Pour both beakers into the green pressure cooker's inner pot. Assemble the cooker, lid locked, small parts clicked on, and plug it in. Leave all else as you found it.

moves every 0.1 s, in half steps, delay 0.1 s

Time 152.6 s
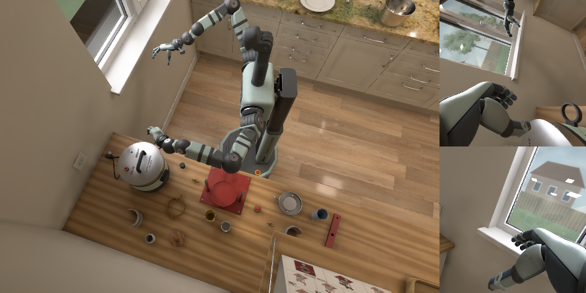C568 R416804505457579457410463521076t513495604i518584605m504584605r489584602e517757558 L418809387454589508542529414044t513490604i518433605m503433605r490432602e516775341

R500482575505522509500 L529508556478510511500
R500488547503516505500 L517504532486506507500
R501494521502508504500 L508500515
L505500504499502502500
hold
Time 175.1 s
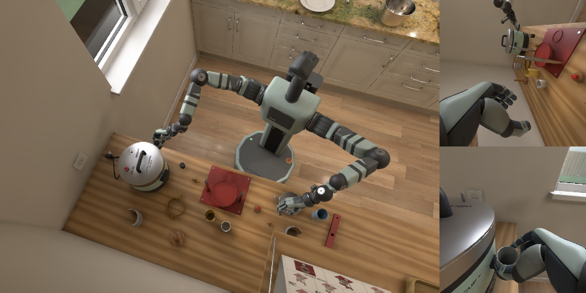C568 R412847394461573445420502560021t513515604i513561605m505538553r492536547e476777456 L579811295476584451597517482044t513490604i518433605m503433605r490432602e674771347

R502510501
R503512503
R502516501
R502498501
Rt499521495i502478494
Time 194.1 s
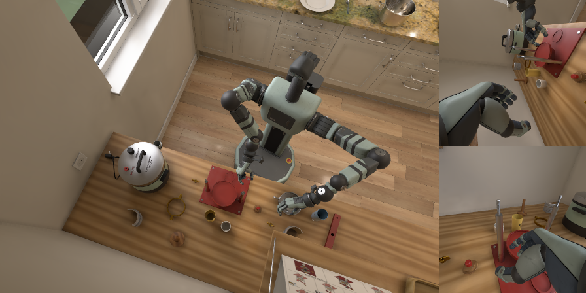C568 R542845338537573443412508454027t513512604i513566605m505537562r492534556e514756410 L579811295476584451597517482044t513490604i518433605m503433605r490432602e674771347

R563560425495500509500
R528556422494500511500e543576442
R506544437494500508500e505574460
R496532461e485560474
R496516483499500502500e486534489
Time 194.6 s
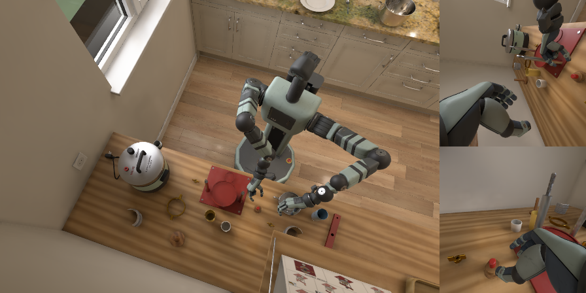C568 R553859320532573440411501454027t513512604i513566605m505537562r492534556e531773391 L579811295476584451597517482044t513490604i518433605m503433605r490432602e674771347

hold
hold
hold
hold
hold
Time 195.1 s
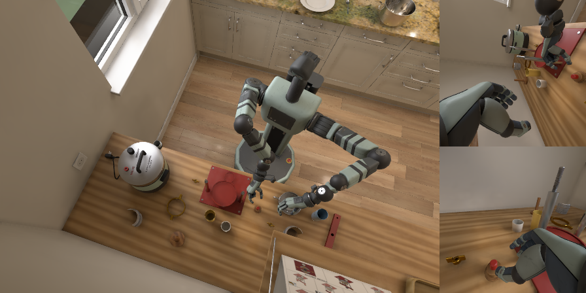C568 R553860318531573440411500454027t513512604i513566605m505537562r492534556e529777390 L579811295476584451597517482044t513490604i518433605m503433605r490432602e674771347

hold
hold
R497498503
R496498505
hold
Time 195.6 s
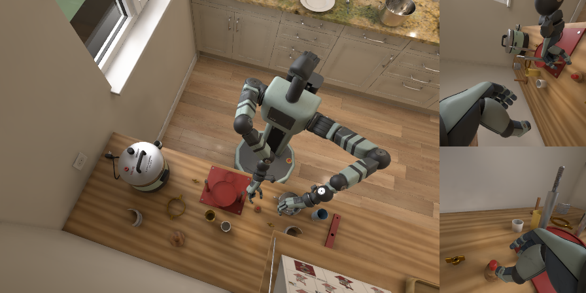C568 R552860318531573440411500454027t513512604i513566605m505537562r492534556e529777390 L579811295476584451597517482044t513490604i518433605m503433605r490432602e674771347

hold
hold
R502514494
R504528485e499540486
R508536481e492552485
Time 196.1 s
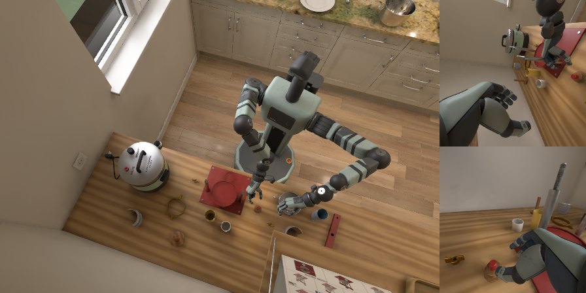C568 R553862317532574440411500454027t513512604i513566605m505537562r492534556e529778390 L579811295476584451597517482044t513490604i518433605m503433605r490432602e674771347

R507534480e490554487
R507532482e493552489
R508528484e500546490
R510526485e501542493
R509522486e498538496
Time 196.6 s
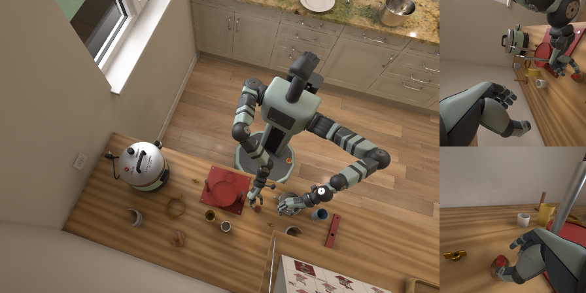C568 R555871312531574440411500454027t513512604i513566605m505537562r492534556e528790387 L579811295476584451597517482044t513490604i518433605m503433605r490432602e674771347

R505514494e498528496
hold
hold
Rt500503500i500498500
Rt500506500i500495500
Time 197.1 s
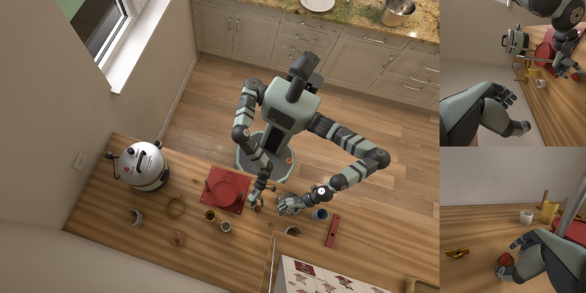C568 R556874310532573440411500454027t513512604i513566605m505537562r492534556e527796386 L579811295476584451597517482044t513490604i518433605m503433605r490432602e674771347

hold
Ri500495500
Rt500504500i500495500
Ri500495500
Rt500503500i500495500
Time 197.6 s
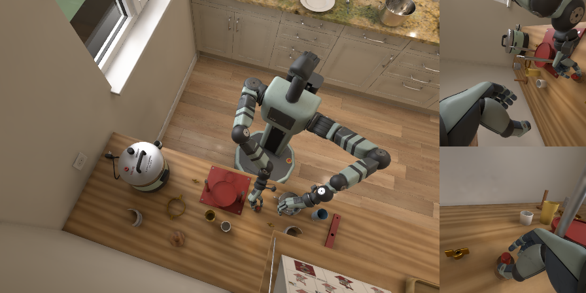C568 R556874310532573440411500454018t513518604i513560605m505537562r492534556e527796386 L579811295476584451597517482044t513490604i518433605m503433605r490432602e674771347

Rt500504500i500495500
Ri500495500
Rt499504500i500495500
Rt499504500i500495500
Ri500495500
